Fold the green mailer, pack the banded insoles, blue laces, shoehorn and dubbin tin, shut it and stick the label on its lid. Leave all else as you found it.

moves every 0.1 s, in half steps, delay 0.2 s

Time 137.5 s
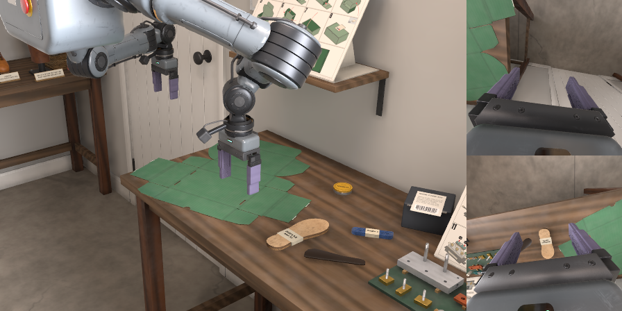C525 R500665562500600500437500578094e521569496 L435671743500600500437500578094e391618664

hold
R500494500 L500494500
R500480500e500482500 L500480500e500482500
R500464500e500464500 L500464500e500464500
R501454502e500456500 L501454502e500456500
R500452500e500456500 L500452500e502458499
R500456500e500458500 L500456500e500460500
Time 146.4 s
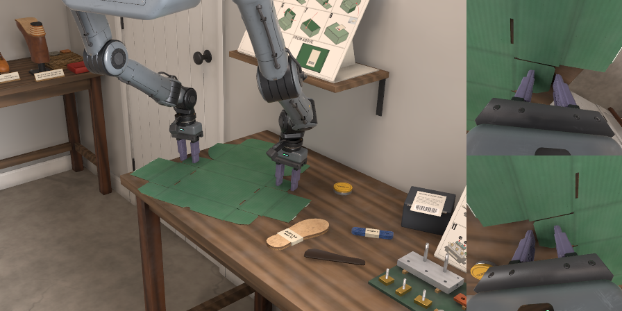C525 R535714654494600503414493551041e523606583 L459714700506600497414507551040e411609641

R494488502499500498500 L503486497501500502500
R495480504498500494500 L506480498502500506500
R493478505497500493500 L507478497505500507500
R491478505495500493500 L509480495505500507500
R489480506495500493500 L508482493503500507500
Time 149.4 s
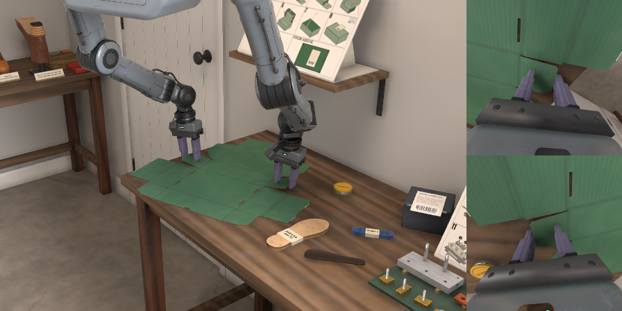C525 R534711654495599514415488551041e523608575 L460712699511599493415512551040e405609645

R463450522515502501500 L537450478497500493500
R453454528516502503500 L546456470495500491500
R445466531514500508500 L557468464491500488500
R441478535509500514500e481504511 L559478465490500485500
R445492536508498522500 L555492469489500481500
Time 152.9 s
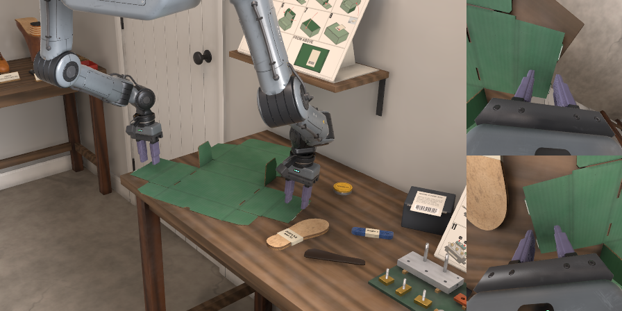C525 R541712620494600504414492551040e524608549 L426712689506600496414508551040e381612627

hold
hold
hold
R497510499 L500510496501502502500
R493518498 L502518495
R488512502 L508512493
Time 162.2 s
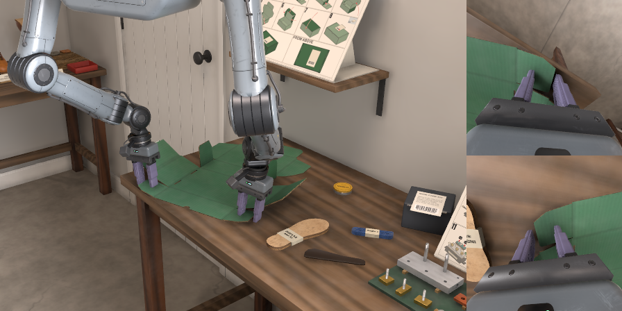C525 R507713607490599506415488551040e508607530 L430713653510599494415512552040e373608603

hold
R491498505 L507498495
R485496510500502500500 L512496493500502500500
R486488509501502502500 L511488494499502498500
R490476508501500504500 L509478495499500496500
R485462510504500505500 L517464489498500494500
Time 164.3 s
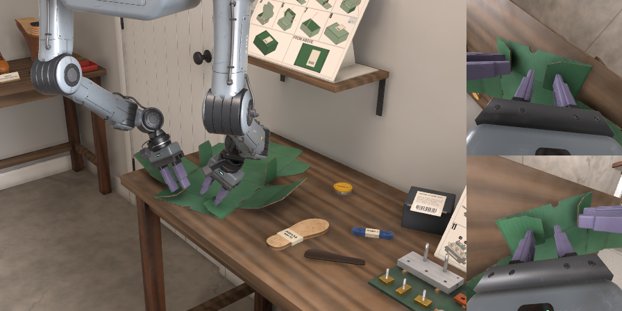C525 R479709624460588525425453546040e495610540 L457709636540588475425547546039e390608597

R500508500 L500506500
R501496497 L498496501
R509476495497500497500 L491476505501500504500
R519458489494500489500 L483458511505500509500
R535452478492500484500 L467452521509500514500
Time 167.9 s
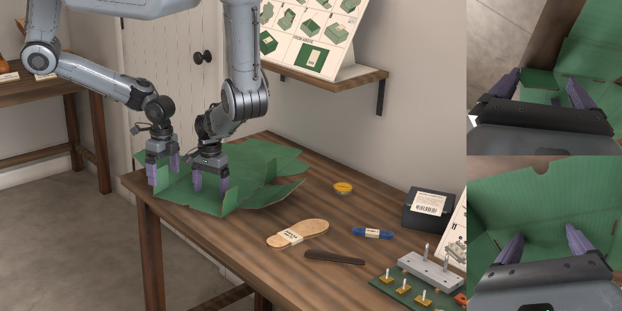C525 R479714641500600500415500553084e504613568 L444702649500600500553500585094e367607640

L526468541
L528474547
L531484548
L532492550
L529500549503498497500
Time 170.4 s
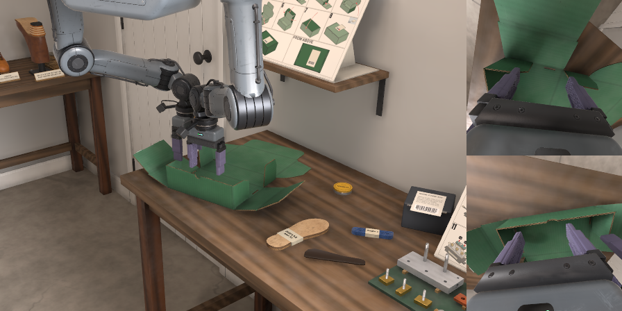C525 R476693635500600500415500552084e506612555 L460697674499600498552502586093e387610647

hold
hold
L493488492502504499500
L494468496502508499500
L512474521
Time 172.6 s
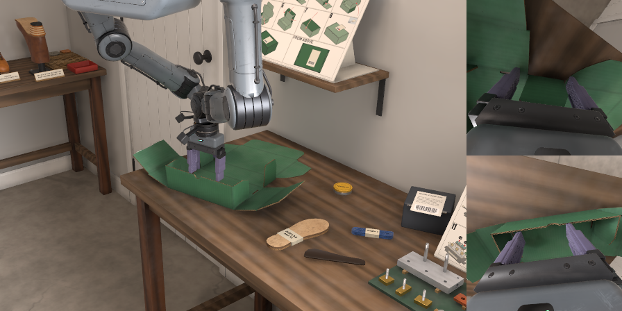C525 R476696635498600500414498552084e505612554 L472713693500600500555500584094e411603661

hold
L499494496
L495484491
L492476490
L493468492
L492464490
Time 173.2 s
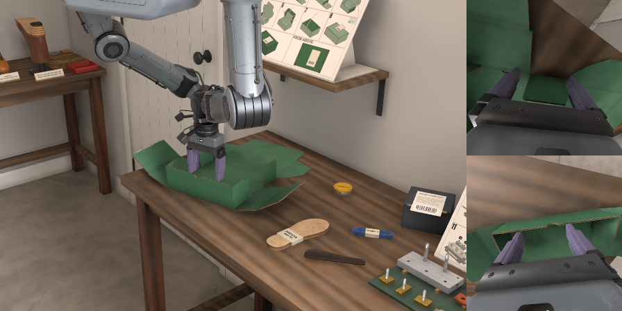C525 R476696635498600500414498552084e505612554 L471710692500600500555500584094e407604660

L487464483
L483468477
L479470472
L475476467
L471480462
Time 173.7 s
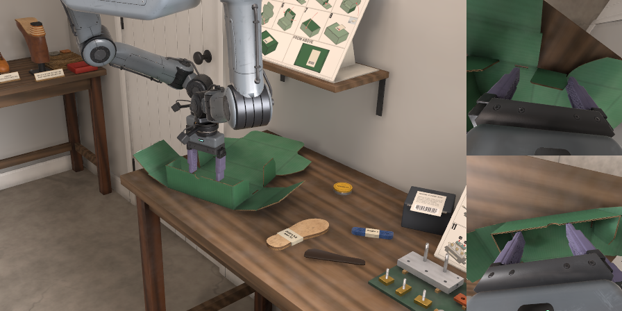C525 R476695635498600500414498552084e505612554 L469701689501600500555499584094e399606657

L474484460
L479486467
L478494465
L477498466
L479502467
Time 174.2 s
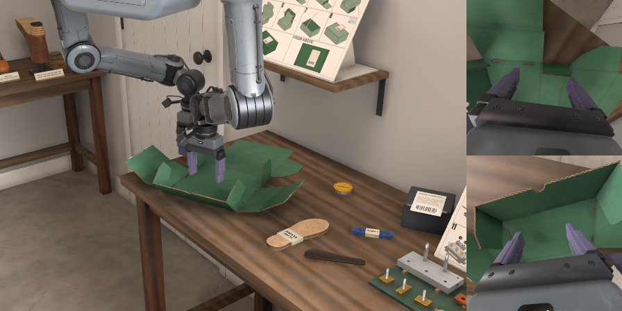C525 R476697635500600500415500552084e506612555 L462695679500600500555500584094e388609649

L481506471
L485508476
L488510479500500500466
L491508488
L492510490
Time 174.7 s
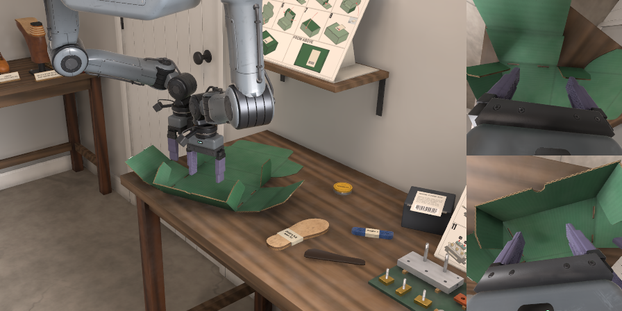C525 R476697635500600500415500552084e506612555 L457696671500600500555500584094e382609646

L495512491
L495514491
hold
R499498496500500500460 L494516489
R493480492500504500460
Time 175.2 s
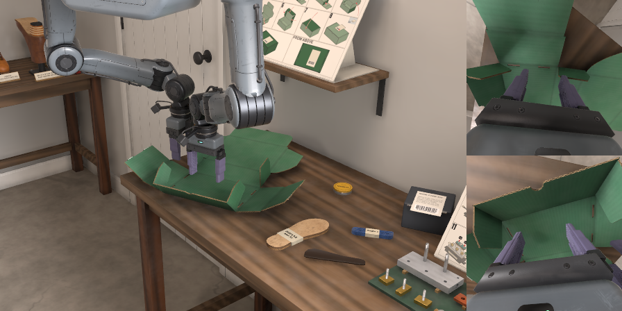C525 R476697636500600500415500552084e506612555 L456696671501600502554498584061e380609646

R493464486500506500460
R522468483
R558482485500502500470
R591492487
R608498492
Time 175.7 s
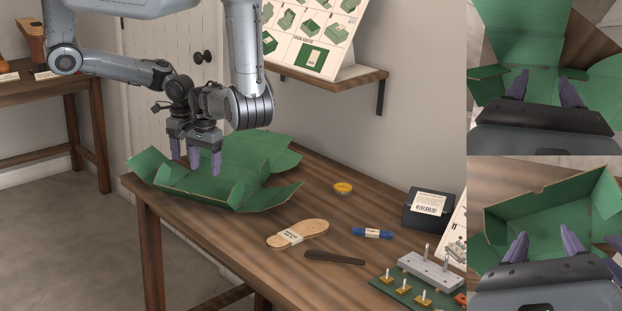C525 R479691634500600500416500555050e506612549 L456696671501600502554497584061e380609646

R608508502
R592520512
R557540515
R523558511
R506560504
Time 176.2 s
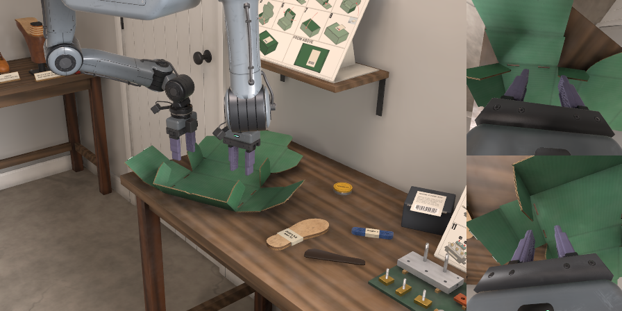C525 R506693635500600501417500555041e506612550 L457696671501600502554497584061e380609646

R502550499499500498460e522500524
R500532496500500500460e516500513
R500516496500500500460
hold
hold
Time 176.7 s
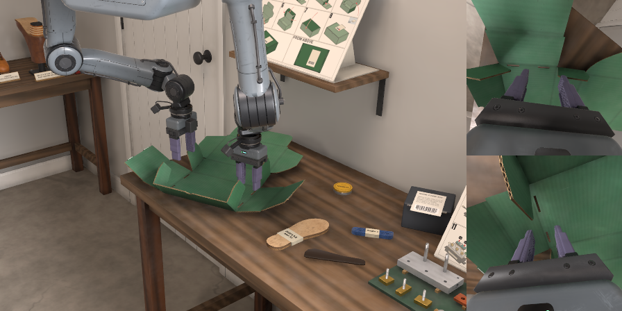C525 R507706636500600500417500555041e511612555 L457696671501600503554497584061e380609646

R500500496500500500468
hold
hold
hold
hold
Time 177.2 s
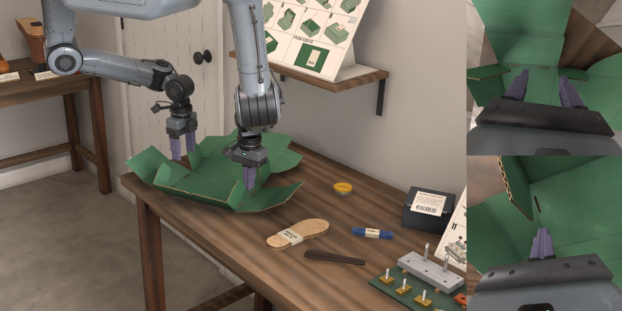C525 R507706636500600500417500555000e511612555 L457696671501600502554497584061e380609646

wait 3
R498502494
R497502493
hold
R500500496
hold
R497500499500498500540 L495512487
R482496504500494500540 L496498489
R466490513498490501540 L493480488494500502533
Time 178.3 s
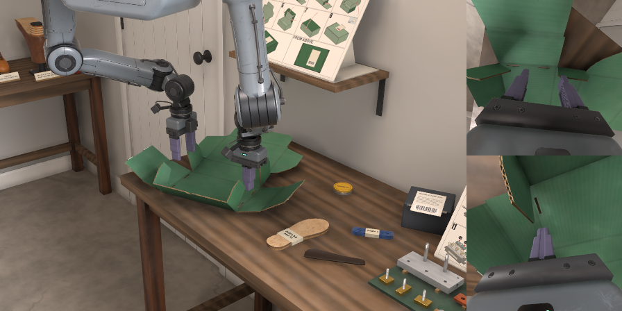C525 R507706635500600500416500555000e511612555 L457696671501600502554497584061e380609646

R450488521498486501540 L489464476494490502500
R441490526500486500540 L483460461494482502500
R434498518500490500540 L473474444495486504500
R431502511500496500540 L465490436497492503500
R434508499 L465496434
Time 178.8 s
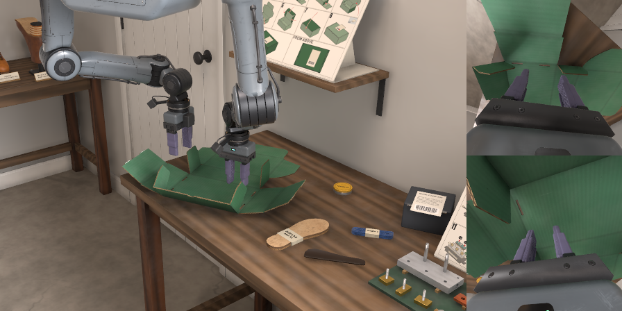C525 R495704640500600500411500546051e508613560 L453689663500600498548502588061e378611634

R438514483 L465500436
R451522467 L479506455
R464528462 L490514478
R482532475 L497528493
R493530492 L499536498
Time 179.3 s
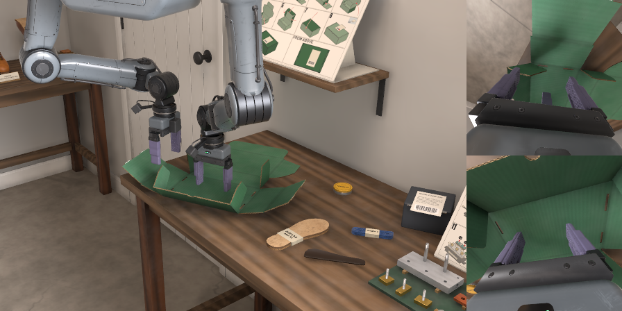C525 R479708636500600500411501545084e506613559 L445688648499600498546503589094e368609631

R498518501 L499524503
L500508500
hold
hold
hold
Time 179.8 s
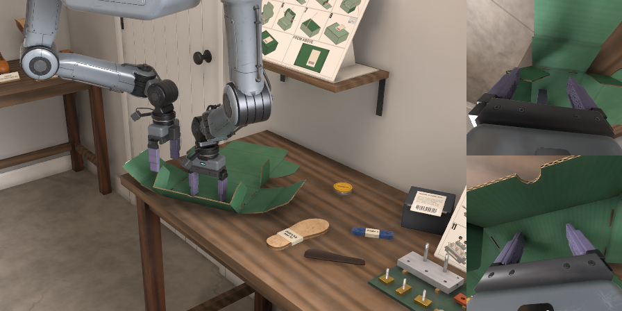C525 R477713634500600500411501545084e505613561 L445693648498600497546504589094e368608634

hold
R503500501
R503500503
hold
hold
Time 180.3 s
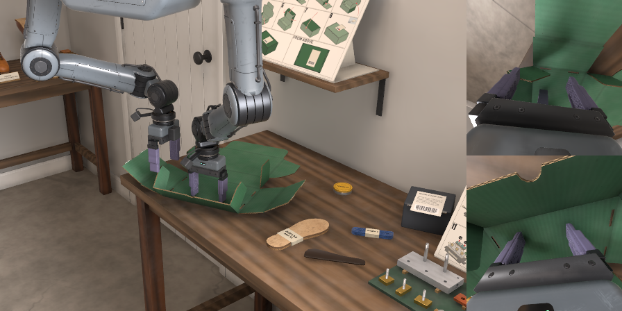C525 R478713634500600500411500545084e505613561 L445693647498600496546505589094e368608633

hold
R501502487500494500500 L501492504
R503506475501488502500 L501478504
R503512480 L502468499
R502514493500498500500 L500468500
R498512501 L499480509502504499500
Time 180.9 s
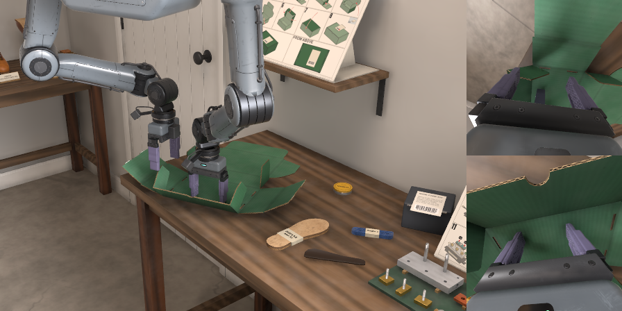C525 R478714631500600500409500541084e507613559 L445690647499600497546504589094e368609631

L502494510502506499500
R499512503500502500500 L501500515502506499500
R498512505500506500500 L501500515502506499500
R495512508500510500500 L500500513502508499500
R492512512500516500500 L501500515502508499500
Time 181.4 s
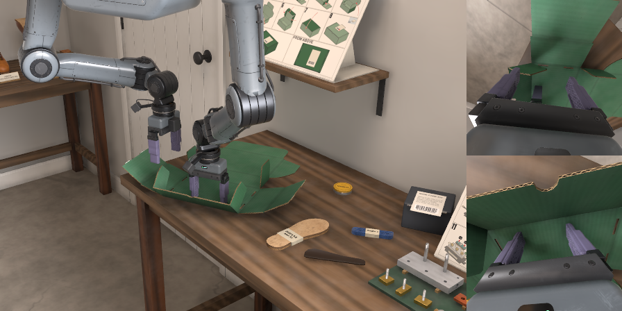C525 R478714631500600500409500541084e506613559 L446687650499600498549502587094e368609631

R489512517500520500500 L499500515502506499500
R489512517500520500500 L499498515502506499500
R491512516500520500500 L500498513502508499500
R493512515500518500500 L501500515502508499500
R494512513500514500500 L501500515502506499500
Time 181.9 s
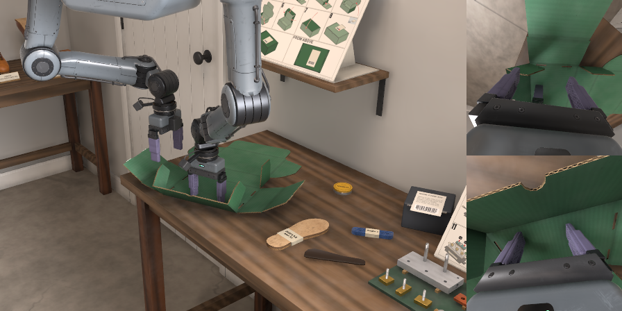C525 R476714634500600500415500552084e503613561 L446687653500600500555500583094e368608634

R496512508500510500500 L502498512502506499500
R498512505 L501498508
hold
L498500501
L498500501
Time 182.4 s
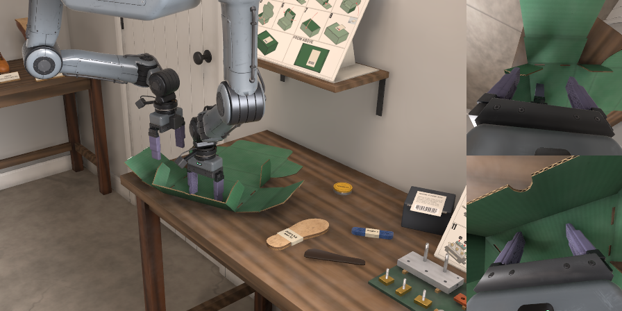C525 R475714636500600500419500558084e501613562 L447687656501600501559499580094e369608637

L497500499
L494500485500490500500
L491498471500480500500
L489498466500478500500
L491502469500482500500
L493514481500490500500
L499524496500496500500
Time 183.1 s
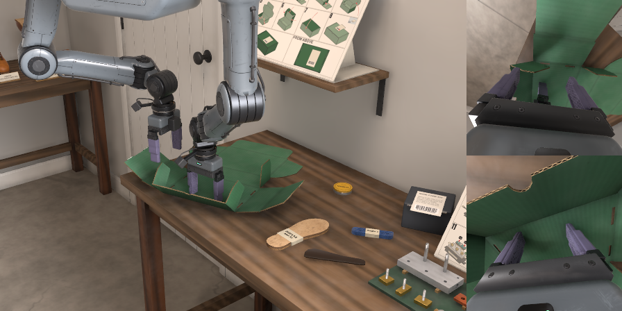C525 R475714636500600500419500558084e501613563 L445687649501600501548499588094e365607633

L500528504
L500528506
L512516526
L523504545
L525500548
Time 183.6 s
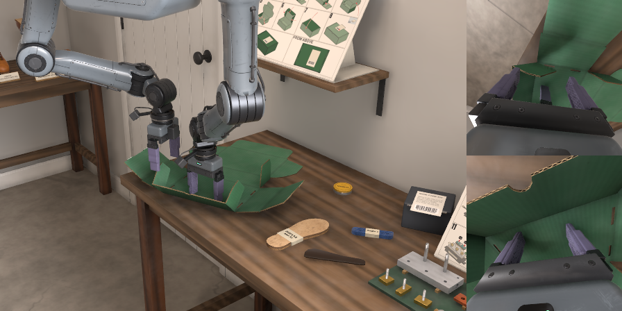C525 R475714636500600500419500558084e501613563 L445693649500600501545499589094e366607638

L521504544
L517508540
L516512537
L512512532
L509512524
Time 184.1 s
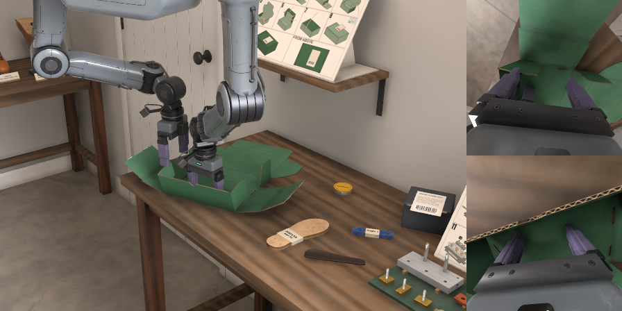C525 R475714636500600500419500558084e501613563 L452694660500600501545499589094e375609641

L506512517
L504512511
L503510507
R500504500 L503510507
R500472500 L503510507
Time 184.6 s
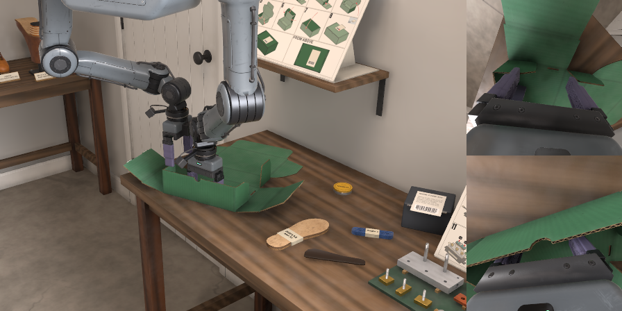C525 R475714636500600500419500558084e501613563 L454697665500600500546501589094e378609643

R500430500500500500500
R509394495500484500500
R513384482500470500500
R501420470500476500500
R487464464
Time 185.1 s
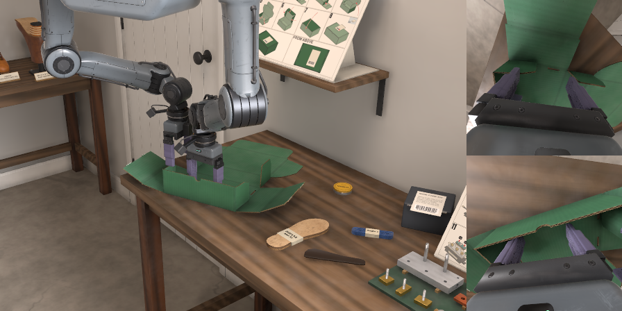C525 R476697635500600500415500552084e505612552 L454697665499600498546502589094e379610643

R486490475
hold
hold
hold
hold
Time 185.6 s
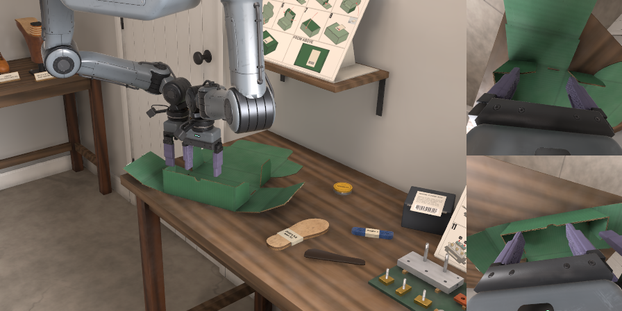C525 R474689629500600500411500546084e506612547 L454697665499600499546502589094e379610643

R499514498
R497530497
R497530499
R500524500e507500512
R501518502
R503516501
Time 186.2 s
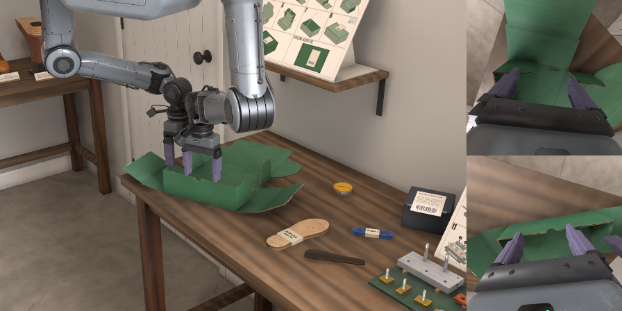C525 R474695629500600500411500546084e507612549 L454697665499600499546502589094e379609643

hold
hold
L502486506
L505466513
L519468538
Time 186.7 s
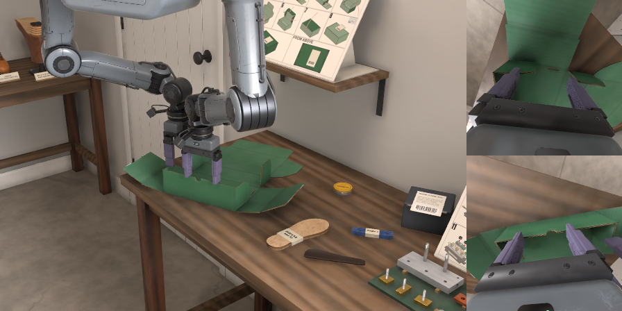C525 R474695629500600500411500546084e507612550 L454697665499600499546502589094e379609643

L534486566
L544500588
L545514592
L533552565
L516586532
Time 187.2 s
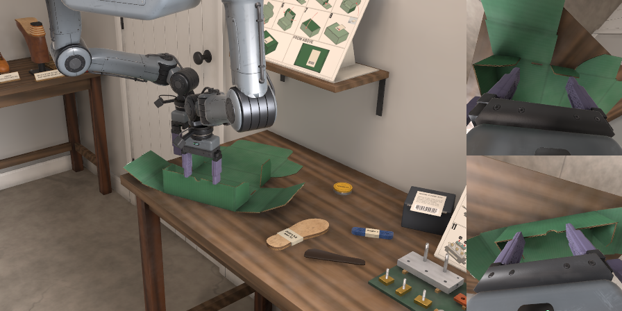C525 R474695629500600500411500546084e507612550 L462693681500600501545499589094e390608652

L502588512
L500566504
L498536501
L498510501
hold
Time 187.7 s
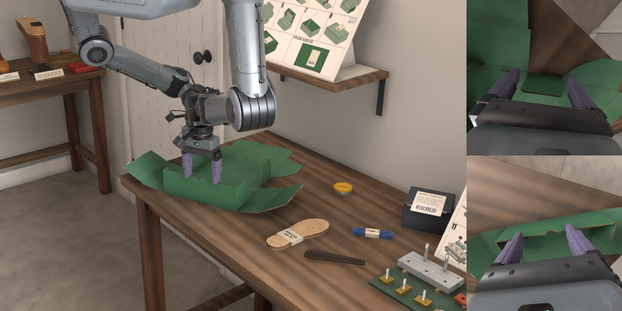C525 R474695629500600500411500546084e507612550 L465712688500600501545499589094e400605658

hold
L495496491
L493490486
L493480486
L496468491
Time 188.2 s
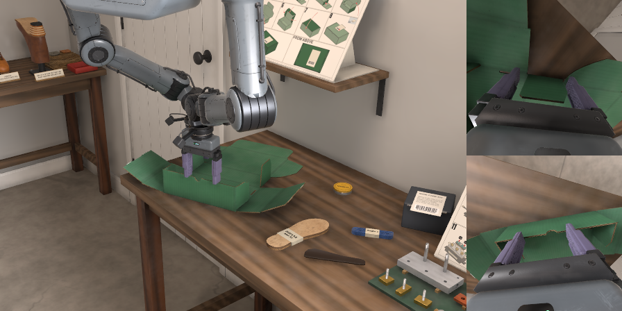C525 R474695629500600500411500546084e507612550 L465711687500600501545499589094e398606657

L493464488
L489466481
L484468474
L482472468
L480476463
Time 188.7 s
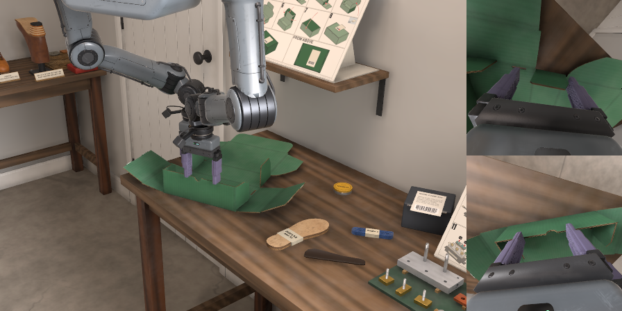C525 R474695629500600500411500546084e507612550 L463702683501600502545498589094e390607653

L478482457
L474488452
L471494451
L474500452
L476506453
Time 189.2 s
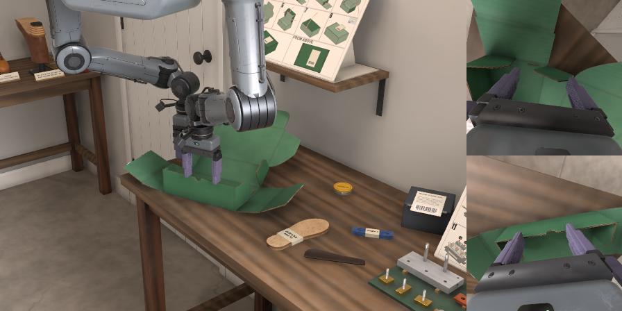C525 R474695629500600499411500546084e507612550 L459695675502600503545497589094e382609647

L478512457
L476516460
L478520465
L484522474494500502466
L489522483
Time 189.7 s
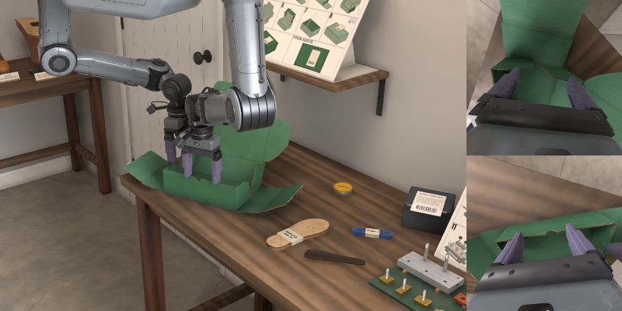C525 R474695629500600500411500546084e507612550 L454694665502600504545496589094e375608644

L491522488
L493522492
L497516497
L500514506
hold
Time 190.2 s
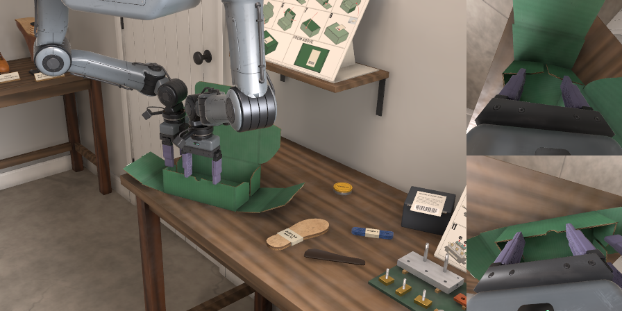C525 R474695629500600500411500546084e507612550 L452696660501600501546499589061e374608642

hold
R508494499500500500460
R522474500500500500460
R564468499500498500460
R607480500
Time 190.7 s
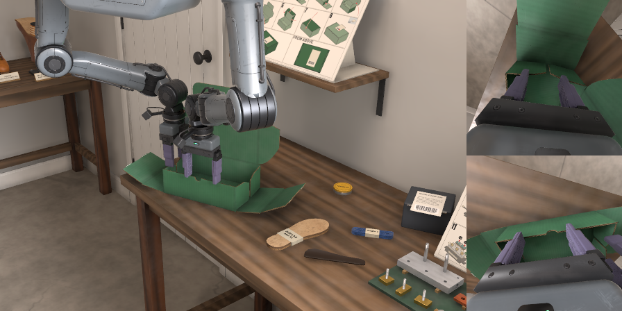C525 R475694629500600500411500546084e507612548 L452697661500600500546500589060e375609642

R635498511
R629514526
R587540527
R542560521
R515562511501500497471
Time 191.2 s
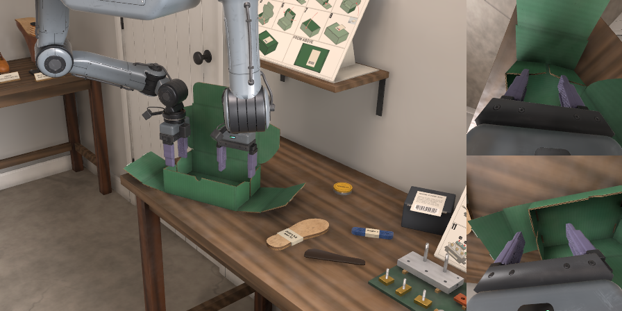C525 R504693632499600500411500545078e506612548 L452697661500600500545500589060e375609642

R506552504502502499460
R502532499500502500460
R500514500500500500472
R500506500
hold
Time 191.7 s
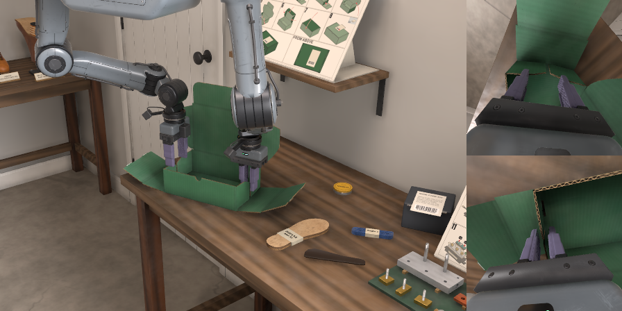C525 R507706634500600499411500546008e509612554 L452697661500600500545499589060e375609642

R500504500
hold
L501510504502500499490
L497492499
L493474494502498499500
L486466492500488500500
L478474498500476500500
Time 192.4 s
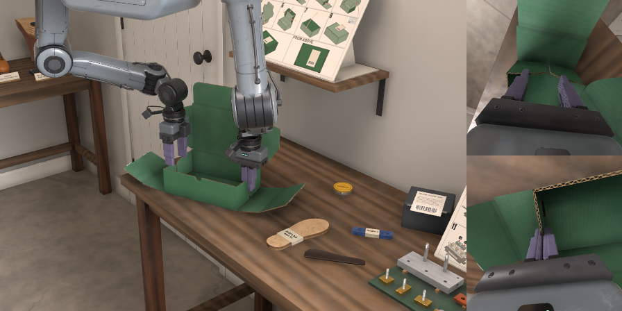C525 R507706634500600500411500545006e509612553 L451694660501600501545499589060e373609641

L465482504500454500500e476502447
L454488513500436500500e474500437
L449494519500432500500
L450496527499434498500
L447498530499436496500
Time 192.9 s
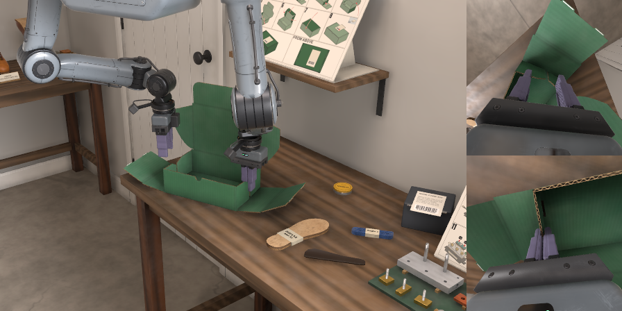C525 R507706634500600500411500545006e509612553 L441689662500600501501499600050e367609626

L444498534496438495500
L443498541495440493500
L442498543495440493500
L440500546493444494500
L441504548492448495500
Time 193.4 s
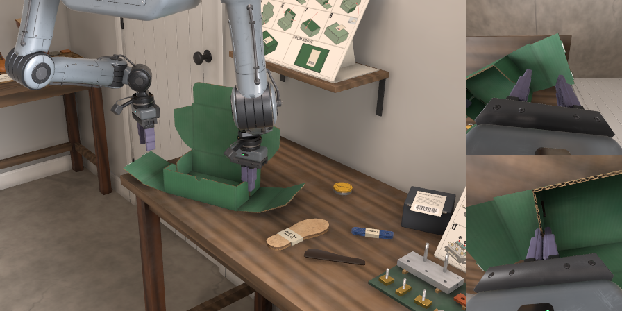C525 R507706634500600500411500545006e509612553 L426688672506600499444504583050e370609610

L442516552492452496500
L445530553493456498500
L454532549495464498500
L467528542497474497500
L479518525497486499500
